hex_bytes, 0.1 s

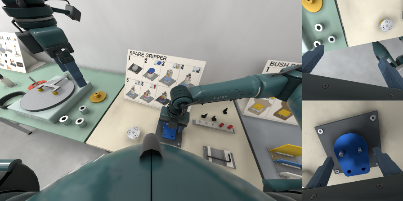R 91 443 225, -2 100 0, 96 2 -27, 80. L -239 173 262, -2 100 0, 76 1 -65, 110. Base. Head 0 48. Camera 1347, 0 74 67, 100 0 0

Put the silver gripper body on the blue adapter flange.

7BD77E7A97EA80C8D83D5800800800800800800000800800800800800
